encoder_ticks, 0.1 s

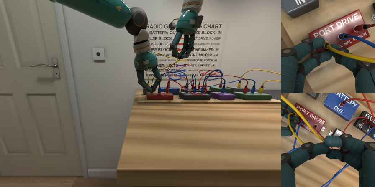R joints 136 65 -93 90 106 -78 108, 593 -155 179, 25 8 -97, 56 -82 8, 0, tips 0 -8 129, 12 3 130, -12 3 130. L joints 128 41 -96 87 -83 56 -44, 587 -46 59, 28 -26 -93, -48 -87 10, 0, tips 0 9 145, 12 -14 147, -12 -1 143. Torso joints 395. Base. Head 0 13. Camera 190 0 124, 98 0 -22, 0 -100 0
3590,2784,990,3069,3253,1156,3273,0,0,-8,129,12,3,130,-12,3,130,3507,2513,955,3037,1101,2688,1549,0,0,9,145,12,-14,147,-12,-1,143,395,0,0,2048,2048,2191

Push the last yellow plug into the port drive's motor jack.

3589,2784,990,3069,3253,1157,3273,0,0,-3,127,12,1,129,-12,-1,129,3507,2513,954,3037,1100,2687,1549,12,0,18,144,12,-21,146,-12,-12,144,395,0,0,2048,2048,2191
